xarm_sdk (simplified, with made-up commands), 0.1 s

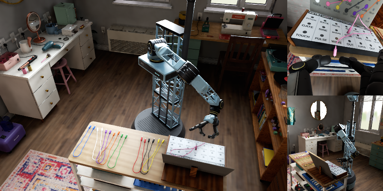R 116 685 54, 74 37 -57, 57 -79 24, 21, tips 0 -23 158, 30 125 157, 0 21 160, -30 125 157. Base. Camera 1189 1318 1410, -46 -62 -63, -80 60 0
arm.set_servo_cartesian([116.4, 684.7, 54.4, 157.4, -52.0, 54.3])
arm.set_gripper_position(117)
arm.move_thumb(0.0, -23.4, 158.1)
arm.move_index(30.3, 125.0, 156.6)
arm.move_middle(0.0, 20.9, 159.9)
arm.move_ring(-30.3, 124.9, 156.8)
base.move(0.0, 0.0, 0.0)

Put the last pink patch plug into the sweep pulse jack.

arm.set_servo_cartesian([120.3, 686.4, 51.0, 157.4, -51.9, 54.1])
arm.move_thumb(0.0, -23.9, 158.1)
arm.move_index(30.3, 124.6, 156.9)
arm.move_middle(0.0, 21.6, 160.1)
arm.move_ring(-30.3, 124.3, 156.6)
